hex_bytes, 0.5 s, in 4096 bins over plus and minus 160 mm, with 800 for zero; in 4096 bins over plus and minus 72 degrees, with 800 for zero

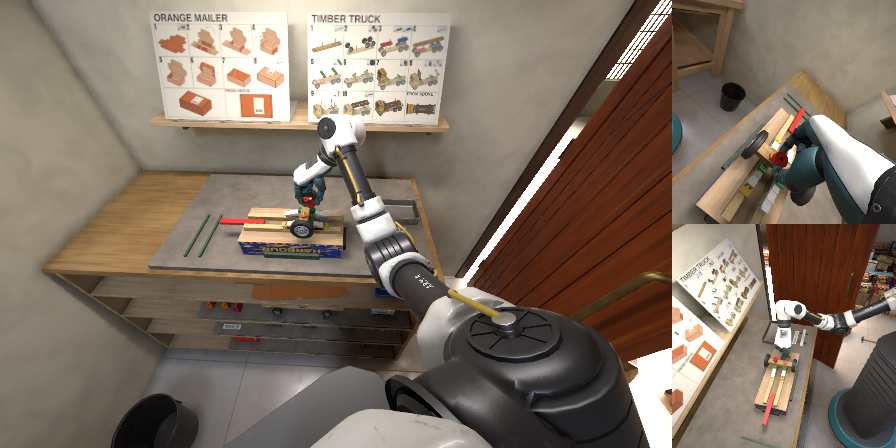R -74 461 532, 0 100 0, -99 0 -12, 11, tips 14 28 124, 15 63 125, 7 44 64, -10 43 57, -21 41 52. Base. Head -33 46. Camera 689, 0 72 69, 100 0 0

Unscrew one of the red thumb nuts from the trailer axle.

99F4C9A1E8018028F5FFF80A8237FD7FD7E280180180480C800800800800800800800800800800800
